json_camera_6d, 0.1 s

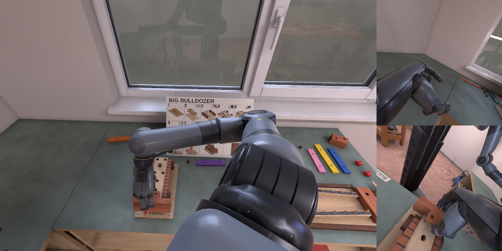R -133 255 629, 1 71 70, -4 70 -71, 38, tips 17 19 123, 26 73 124, 6 73 124, -14 42 57. L -553 342 506, 57 -12 82, 71 57 -41, 35, tips 17 -11 123, 27 -81 125, 6 -44 75, -13 -41 67. Base. Head -58 42. Camera 727, 0 -74 -67
{"right": {"position": [-0.133, 0.255, 0.629], "rotation": [0.999, 0.028, -0.036, -0.045, 0.699, -0.713], "gripper": 0.038, "thumb": [0.017, 0.019, 0.123], "index": [0.026, 0.073, 0.124], "middle": [0.006, 0.073, 0.124], "ring": [-0.014, 0.042, 0.057]}, "left": {"position": [-0.553, 0.342, 0.506], "rotation": [0.418, -0.813, -0.406, 0.710, 0.571, -0.412], "gripper": 0.035, "thumb": [0.017, -0.011, 0.123], "index": [0.027, -0.081, 0.125], "middle": [0.006, -0.044, 0.075], "ring": [-0.013, -0.041, 0.067]}, "base": [0.000, 0.000, 0.000], "head": [-1.011, 0.732]}

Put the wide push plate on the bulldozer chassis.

{"right": {"position": [-0.131, 0.258, 0.633], "rotation": [0.999, 0.028, -0.035, -0.045, 0.705, -0.708], "gripper": 0.023, "thumb": [0.020, 0.045, 0.117], "index": [0.025, 0.060, 0.121], "middle": [0.006, 0.060, 0.120], "ring": [-0.013, 0.042, 0.057]}, "left": {"position": [-0.553, 0.342, 0.506], "rotation": [0.419, -0.813, -0.406, 0.710, 0.571, -0.412], "gripper": 0.035, "thumb": [0.017, -0.010, 0.123], "index": [0.026, -0.080, 0.125], "middle": [0.006, -0.043, 0.075], "ring": [-0.013, -0.041, 0.067]}, "base": [0.000, 0.000, 0.000], "head": [-1.011, 0.732]}
